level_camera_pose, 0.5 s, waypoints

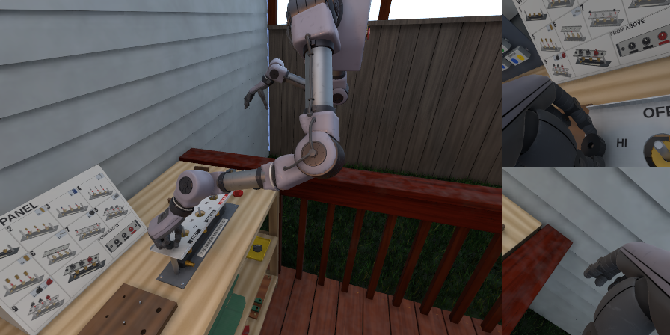R 11 400 1365, 0 100 0, -93 1 36, 96, tips 15 -12 123, 26 105 124, 5 106 125, -16 106 122, -40 102 103. L -263 556 549, 1 100 -2, 98 -1 21, 11, tips 16 -28 124, 22 -63 125, 5 -45 63, -12 -43 56, -28 -41 51. Base. Camera 686, -2 49 87, 100 4 0
R503600591500600500407501536096t500500500i500500500m500500500r500500500l500500500 L434639387501600498598499521011t500500500i500500500m500500500r500500500l500500500 B500500500

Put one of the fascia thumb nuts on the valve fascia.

R503600591500600500407500536096 L433639388501600499581499441000t502488497i499510497m500501501r500501500
